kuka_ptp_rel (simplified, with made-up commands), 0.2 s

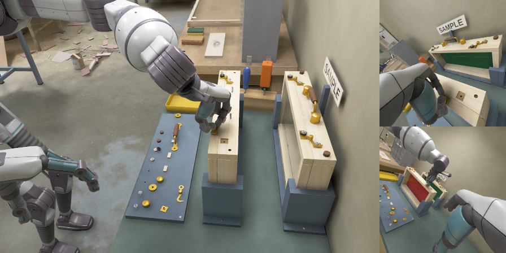R joints 74 99 -54 111 118 -34 -29, 620 -516 347, 25 15 -96, 84 46 29, 119, tips 21 -14 152, 30 130 154, 6 130 155. L joints 114 -11 -97 44 60 -99 109, 888 -172 261, 0 1 -100, -57 -82 0, 0, tips 24 -46 134, 28 -67 136, 9 -55 79. Torso joints 471. Base. Camera 952 -829 783, -16 77 -62, 99 15 -6

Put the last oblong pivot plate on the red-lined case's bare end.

R: PTP_REL {A1 0.01, A2 -0.01, A3 -0.04, A4 -0.06, A5 0.08, A6 0.00, A7 -0.10}
L: PTP_REL {A1 -0.10, A2 -0.11, A3 0.01, A4 -0.23, A5 -0.10, A6 0.08, A7 -0.08}
L: GRIP(0.6)
L: SET_thumb({thumb_x 0.1, thumb_y 2.1, thumb_z 1.4})
L: SET_index({index_x -0.2, index_y -1.4, index_z 0.1})
L: SET_middle({middle_x 0.0, middle_y -0.1, middle_z 1.0})
